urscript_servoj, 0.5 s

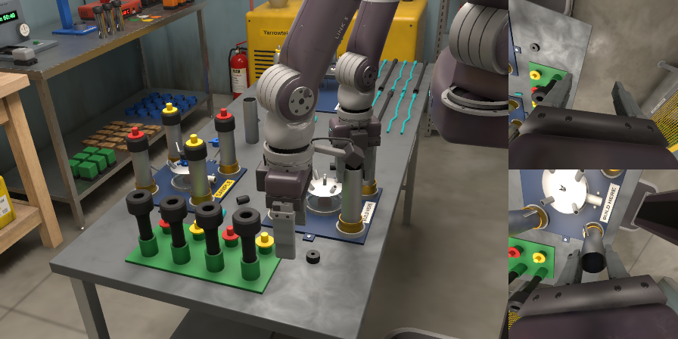R joints -56 36 36 85 0 24 -59, 282 139 154, 0 -1 -100, -90 -43 0, 42. L joints 49 15 48 85 0 33 -43, 305 472 230, 0 0 -100, -11 99 0, 74. Torso joints 864. Base. Camera 102 1049 681, 36 -80 -48, -92 -38 -6
servoj([-0.9767, 0.6288, 0.6250, 1.4777, -0.0072, 0.4124, -1.0362]) # right
rq_move(140) # right
servoj([0.8571, 0.2564, 0.8317, 1.4846, 0.0008, 0.5680, -0.7446]) # left
rq_move(54) # left
set_torso([0.864])
set_base([0.000, 0.000, 0.0000])

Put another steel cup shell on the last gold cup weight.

servoj([-0.9773, 0.6651, 0.6316, 1.4555, -0.0080, 0.3915, -1.0352]) # right
rq_move(156) # right
set_base([0.000, 0.000, 0.0001])
